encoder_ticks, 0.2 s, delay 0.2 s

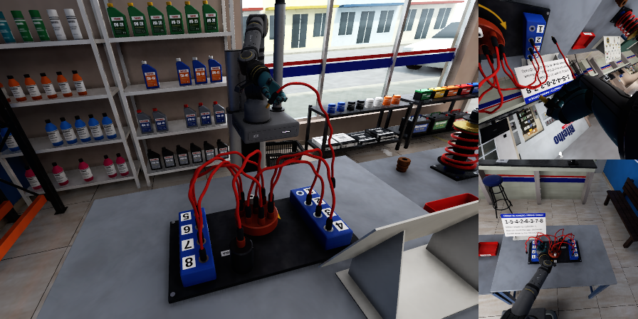R joints 41 -5 18 123 -84 -35 -43, 540 -102 364, 93 -35 -6, 28 82 -50, 10, tips 13 26 104, 18 49 105, 4 50 105. Torso joints 571. Base. Camera 1155 -344 531, -86 19 -48, 24 97 -5
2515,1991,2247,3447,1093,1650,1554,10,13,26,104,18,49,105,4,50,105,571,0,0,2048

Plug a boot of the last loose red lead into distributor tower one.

2549,2246,2202,3303,996,1426,1432,0,17,50,95,17,35,99,4,41,101,571,0,0,2048
